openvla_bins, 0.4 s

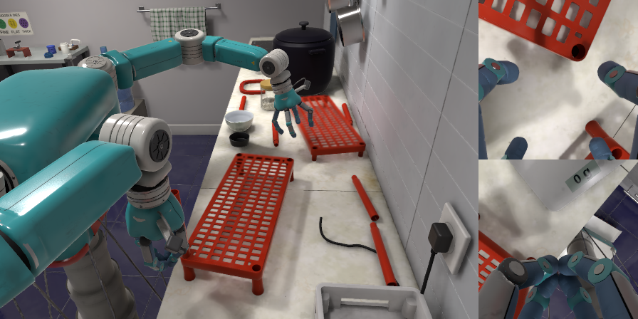R -118 158 567, 6 85 53, -96 -9 26, 4, tips 0 -9 124, 9 0 123, 0 9 124, -9 0 124. L 180 -103 1133, 36 84 40, 90 -19 -40, 84, tips 0 49 123, 48 0 123, 0 -48 123, -49 0 123. Base. Camera 637, -6 -85 -53

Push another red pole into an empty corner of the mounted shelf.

128 128 128 128 128 128 7 128 128 128 128 128 128 128 128 128 128 128 128 125 107 167 125 72 116 170 128 128 128 128 128 128 128 128 128 128 128 128 128 128 128
